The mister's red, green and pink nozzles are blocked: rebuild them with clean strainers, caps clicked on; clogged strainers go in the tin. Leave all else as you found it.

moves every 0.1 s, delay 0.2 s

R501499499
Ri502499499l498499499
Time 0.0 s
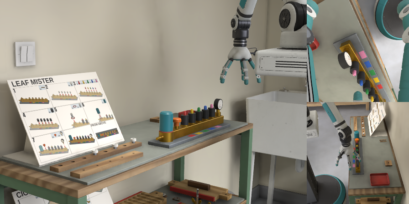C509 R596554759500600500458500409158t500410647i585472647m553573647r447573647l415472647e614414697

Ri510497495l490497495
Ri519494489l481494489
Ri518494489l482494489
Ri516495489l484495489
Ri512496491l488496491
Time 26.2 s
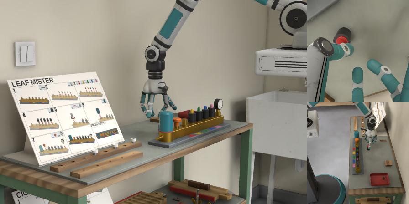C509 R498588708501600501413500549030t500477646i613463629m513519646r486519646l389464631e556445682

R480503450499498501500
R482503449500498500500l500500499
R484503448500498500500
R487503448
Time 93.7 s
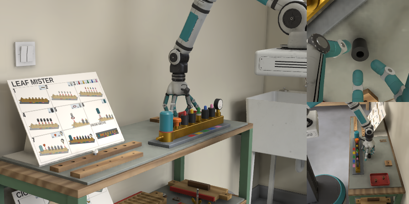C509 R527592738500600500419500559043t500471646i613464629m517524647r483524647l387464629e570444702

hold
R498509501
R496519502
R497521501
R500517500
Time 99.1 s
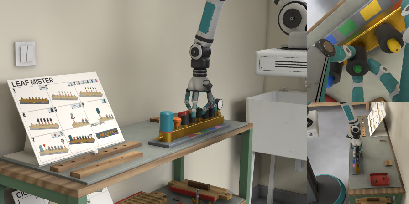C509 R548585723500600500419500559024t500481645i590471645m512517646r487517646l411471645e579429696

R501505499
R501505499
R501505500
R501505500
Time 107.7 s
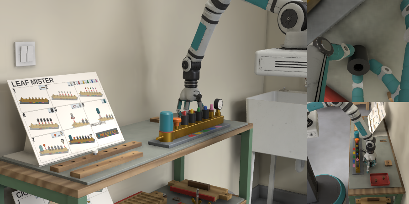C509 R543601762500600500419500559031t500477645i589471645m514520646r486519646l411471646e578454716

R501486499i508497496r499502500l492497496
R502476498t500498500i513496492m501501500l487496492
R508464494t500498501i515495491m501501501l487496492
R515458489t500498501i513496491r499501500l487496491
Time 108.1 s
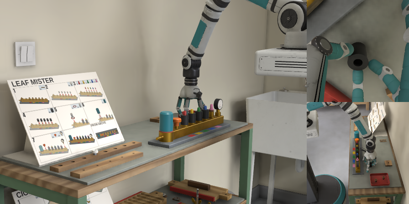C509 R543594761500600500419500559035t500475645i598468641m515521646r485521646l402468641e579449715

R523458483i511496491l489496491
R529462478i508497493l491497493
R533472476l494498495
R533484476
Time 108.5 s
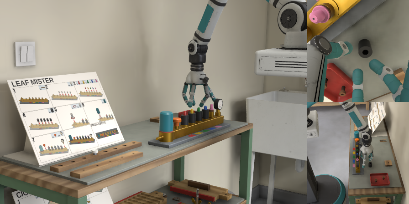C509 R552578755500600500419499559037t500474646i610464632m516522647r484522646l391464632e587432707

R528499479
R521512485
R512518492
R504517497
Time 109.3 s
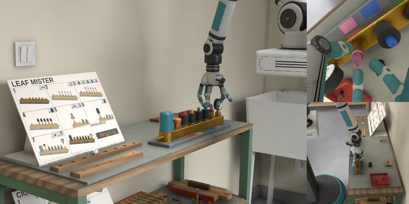C509 R565582745500600500419500559037t500474646i613463629m516522647r484522646l387463629e591429706

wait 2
Rt500501500m499498500r501499500
Rt500504500m497496500r502497500
Rt500504500m497496500
R500499500t500504500m496496500r503497500
Rt500504500m496496499r503496500
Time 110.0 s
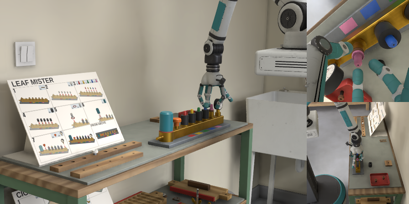C509 R565582745500600500419500559032t500476646i613463629m514519647r485520646l387463629e591429706

Rt500504500m497495499
Rt500504500m497495500r503496500
Rt500504500r503496500
Rt500504500m497496500r503496500
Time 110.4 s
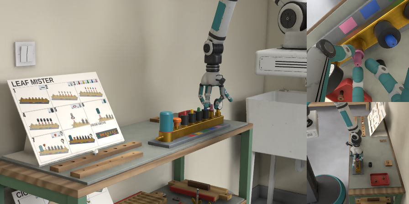C509 R565582745500600500419500559020t500481646i613463629m510514646r489516646l387463629e591429706

Rt500505500m497496500r503496500
Rt500505500m497496500r503496500
Rt500505500r503496500
Rt500502499m498498499r501498499
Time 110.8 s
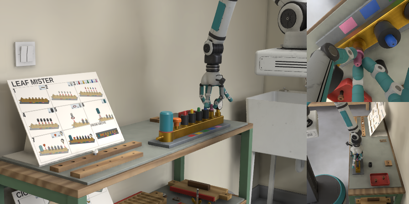C509 R565582745500600500419500559010t500487647i613463629m507510647r492512647l387463629e591429706

Rt500505496i497501503m496495496r503496496l502501502
R501500499t500509493i494502505m494492493r505493494l505502505
Rt500510494i494502505l507502506
R501498499i494502505r505493496l507502506
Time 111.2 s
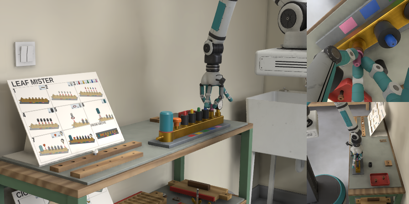C509 R565582745500600500419500559007t500488646i610464632m506508646r493510646l389464631e591429706

R502489501i494502505l506502505
R502480504i494502505l506502505
R499478511t500508496i494502504m496494497r504495497
R494481519i495502503
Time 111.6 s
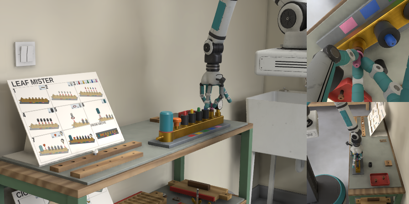C509 R565577746500600500419500559007t500488646i603466638m506508646r493510646l397467638e593426704

R481493526
R468507527i495502503m495494496r504494496l501500501
R462522522i494502503
R463531515
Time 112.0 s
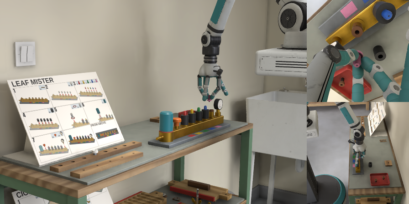C509 R559574755500600500419500559007t500488646i598468641m507509647r493510646l399467639e590430707

R471536509i496501502m495493495
R480535504t500510494i496501502m494492494r505493495
R491526501t500511494m494491494r506492495
R498515500t500512493r506492494
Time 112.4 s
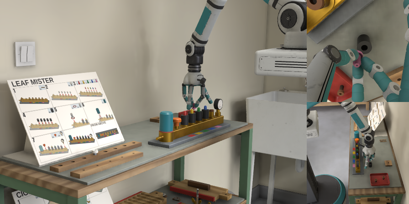C509 R544588761501600499419501559007t500488646i592470644m506509646r493510646l401468641e580445713

R501506499t500510494m495493495r505493495
Rt500508495m495494496r504495496
hold
hold
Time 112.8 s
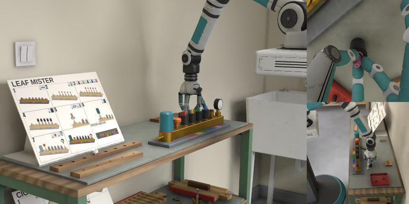C509 R543594762500600500419500559007t500488646i589471645m506508646r493510646l402468641e579449714

Rt500504498m498497498r502497498l499500500
R500498500t500500501m500499500r500499500
Rt500499500m501500500r500501500
Rm500501500r500501500
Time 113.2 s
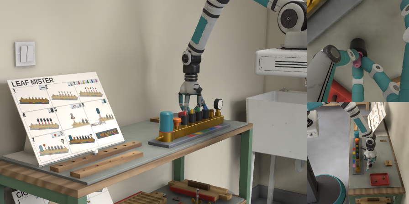C509 R543594762500600500419500559008t500488646i589471645m507509646r492511646l402468641e579448714

R501499499t500500499m500501500r500501500l501500501
Rt500499499m501501499r499501499l500500501
Rt500495499i502500499m503504499r497504499l499500500
Rt500491500i512496493m506508499r495507500l493498495
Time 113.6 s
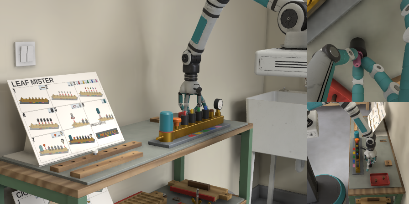C509 R542594762500600500419500559011t500486646i589471645m507510647r492512646l401468641e579448714

R501498499t500492501i515495491m506508501l494498496
R501495499i515495490m504506501r497504501l494498495
R501486499i512496491l494498495
R504476497i509497493l493498494
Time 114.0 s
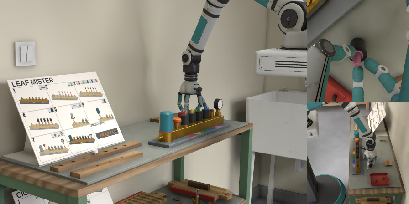C509 R542593762500600500419500559028t500478646i603466637m513518646r487518646l396466637e579448714

R514469490i506498495l493498494
R525467481i503499497
R535474474
R541485471i502499498
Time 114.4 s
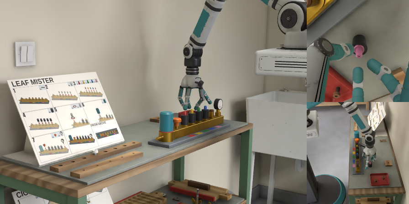C509 R546583759500600500419500559030t500477646i612463630m514519647r487519646l389464631e585436709

R536502474i504499496
R528515479i504499496
R516520488i502500498
R506518495i502499498
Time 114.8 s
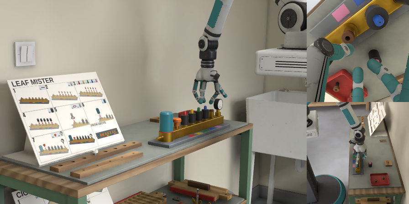C509 R562579747500600500419499559030t500477646i612464630m514519647r487519646l387464630e591429706

R501511499
hold
R501499500i501500499
hold
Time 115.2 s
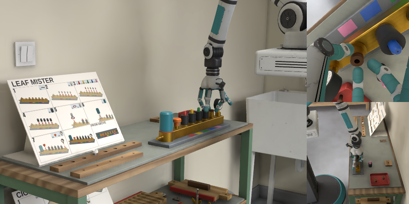C509 R565586745500600500419500559030t500477646i613463629m514519647r487519646l387464630e590432708

hold
R501500500t500501500m499499500r500499500
R501501500t500505500m497496500r502496500
Rr503496500
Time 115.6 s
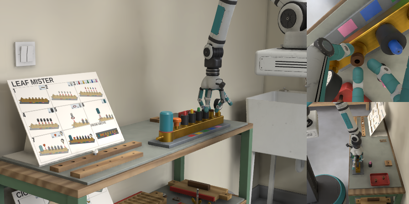C509 R565586745500600500419500559030t500477646i611464631m514519647r487519646l387464630e590432708

R501500499t500505500m497496500
Rt500505500m497496500r503496500
Rt500504500m497496500
Rt500501500m499499500r500499500
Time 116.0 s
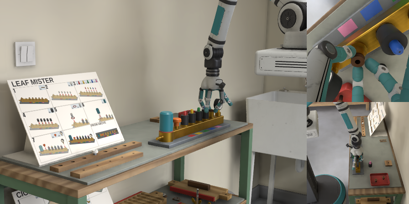C509 R565587745500600500419500559020t500483647i611464631m511515647r489515646l387464630e590432708

Rt500505497i500500499m497496497r502497498l501500501
Rt500510494i497501502m495492494r505493495l504501503
R501498500t500513492i495502505m493490493r507491494l507502506
R501489500i495502504m494491494
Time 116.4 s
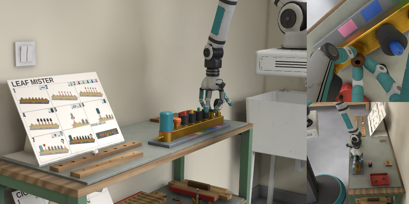C509 R565586745500600500419500559016t500484646i607465634m509513646r490514646l390464632e590432708

R501479500t500511494i496501503m495493496r505492495l506502505
R501470504t500508496i496501503m496494497r503493496l506502505
R501467510i494502504r503492496l506502505
R498474520i496501503l506502504
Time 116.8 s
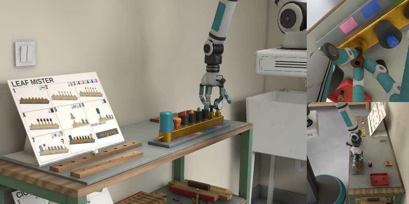C509 R565578746500600500419500559015t500485646i603467638m509513646r491514646l396466637e593427705

R493484531l502501502
R487497539i498501501l501500501
R485506545i500500499l502500501
R487514547i501500499l501500500
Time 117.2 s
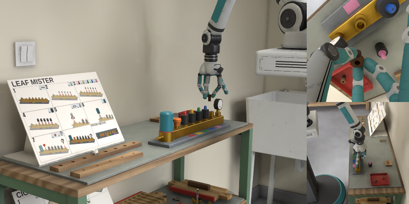C509 R561572761500600500419500559015t500485646i598468641m509513646r490514646l400468640e594428706

R491518546i497501502l499500499
R495520544t500510495i494502503m495494496
R497522544t500509495i495501503
R497522542t500510495i497501501r504491496
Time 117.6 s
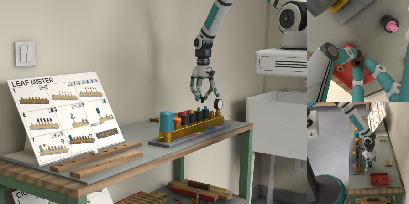C509 R557580782500600499419501559015t500485646i594470643m509513646r490514646l405469643e591443718

R496520539t500511494i497501501m495492496r505491495
R496515529t500512493i498501501m494491495r506490494
R498509518i497501501
R499503508t500510494m496493495r505491494
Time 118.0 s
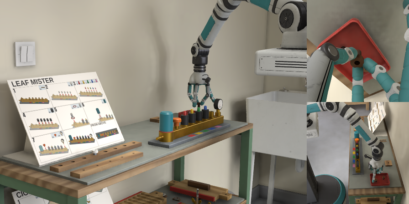C509 R555589797500600499419501559015t500485646i591470644m508512646r490513646l405469643e590460727

Rt500508496m497495497r504492496
hold
Rt500509495r504493496
hold
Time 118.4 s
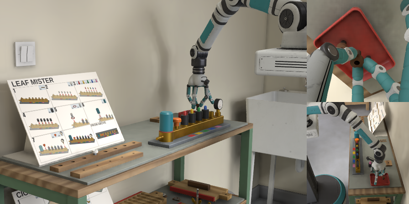C509 R555589799500600500419500559015t500484646i589471645m509512646r490513646l405469643e590462728

R501499499
hold
hold
R501498498
hold
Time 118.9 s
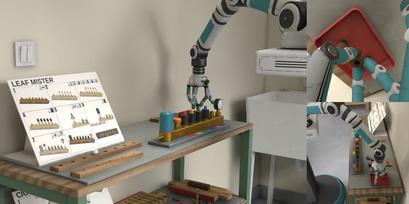C509 R555589799500600500419500559015t500485646i589471645m509512646r490514646l405469643e590462728

hold
hold
R500507500
R499515501
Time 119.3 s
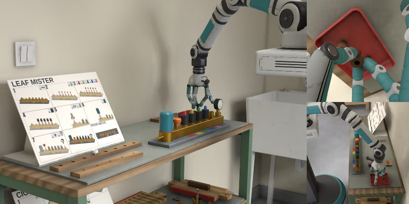C509 R555589799500600500419500559015t500485646i589471645m509512646r490514646l405469643e590462727

R499520500r503492495
R500520499
R500514499
R501508499
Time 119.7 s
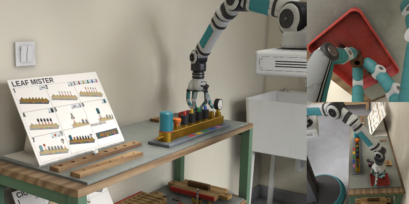C509 R554598799500600500419500559015t500485646i589471645m509513646r490513646l405469643e589469729

hold
hold
R500499499
hold
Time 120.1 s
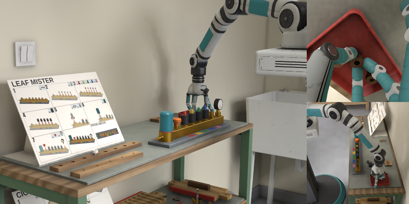C509 R554600799500600500419500559015t500485646i589471645m509513646r490513646l405469643e589471730

hold
hold
Rt500504498m499497499r502496498l498499499
R501498499t500501500m500499500r500499500l499500500
Rt500499500m500501500r500501500
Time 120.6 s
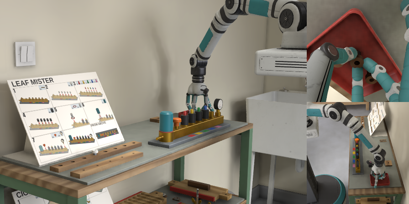C509 R554600799500600500419500559016t500484646i589471645m509513647r490514646l404469643e589471730

Rm500501500r499501500
Rt500499499m501501499
R500498499i502499499m501501500r499501500l498499499
Rt500494500i506498497m504505500r497504500l495498497
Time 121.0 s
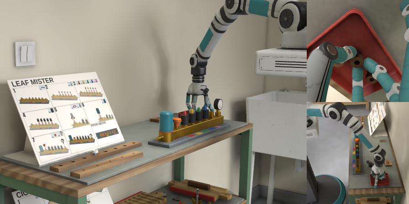C509 R554600799500600500419500559019t500482646i589471645m510514646r489515646l406470644e589471730

R500495499i512496493r497505500l490496493
R501487498i513496492r498504500l487496490
R500479497i513496492r499501500
R495480489i510497493r500500501l495498496
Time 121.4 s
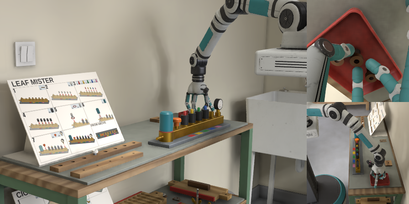C509 R554597799500600500419500559030t500477646i599468639m513518647r486519646l398467638e589469729

R488485479i508497493l496499497
R481490466i506498495l496499497
R475492457l496499496
R473493452l496498496
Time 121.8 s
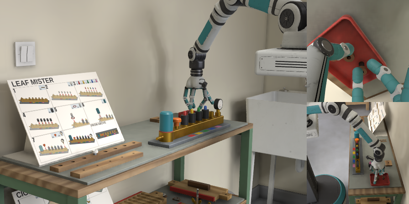C509 R548590788500600500419500559030t500477647i612464630m513519647r486519647l392465634e586459725

R473493451l496498496
R473494451
R472495451
R472496452
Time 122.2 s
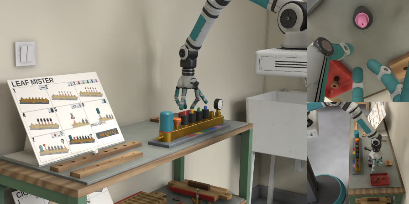C509 R537588770500600501419500559030t500477647i613463629m513519647r486519647l388463630e579450715

R473496452
R473497452
R473498451
R473500452
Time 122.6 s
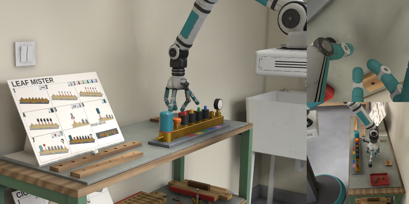C509 R523587746500600500419500559030t500477647i613463629m513519647r486519647l388463629e571445704

R474501452
R474502452
R474501451
R474501452
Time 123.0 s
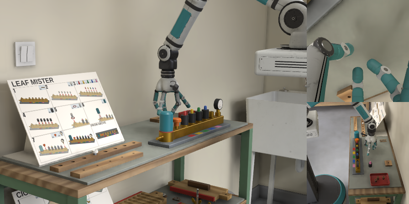C509 R511588724500600501419500559030t500477647i613463629m513519647r486519647l388463629e564443693

R473500452
R473500452
R474501452
R474501453
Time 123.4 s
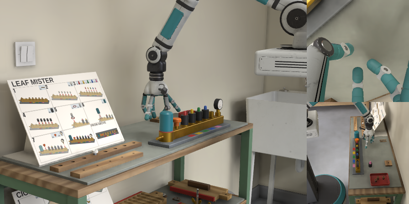C509 R499588703500600501419500559030t500477647i613463629m513519647r486519647l388463629e557444681

R474500453
R474500452
R474501452
R474501452
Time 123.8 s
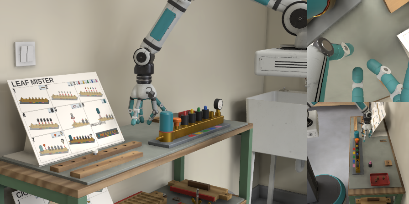C509 R488589684500600501419500559030t500477647i613463629m513519647r486519647l388463629e551447669

R474500452
R475500452
R475500453
R475501453
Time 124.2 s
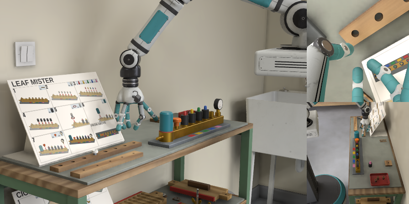C509 R476590662500600501419500559030t500477647i613463629m513519647r486519647l388463629e546453657

R475501452
R474501452
R474500452
R476500454
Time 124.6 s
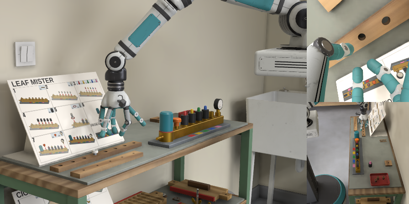C509 R463591638501600501419500559030t500477647i613463629m513519647r486519647l388463629e543463646

R478500457
R483500467
R489500479
R496499491
